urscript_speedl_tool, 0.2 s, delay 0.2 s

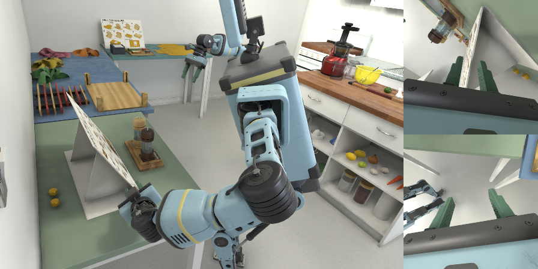R -22 437 1375, -32 87 -37, -75 0 66, 66. L -155 583 654, -39 26 88, -74 48 -47, 30. Base. Camera 678, 5 49 87, 99 -11 0

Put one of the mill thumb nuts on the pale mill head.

speedl(in_tool([0.000, 0.000, 0.000, 0.00, 0.00, 0.00]), a=5) # right
rq_move(102) # right
speedl(in_tool([0.000, 0.000, -0.003, 0.00, 0.00, 0.00]), a=5) # left
rq_move(186) # left
set_base([0.000, 0.000, 0.00])
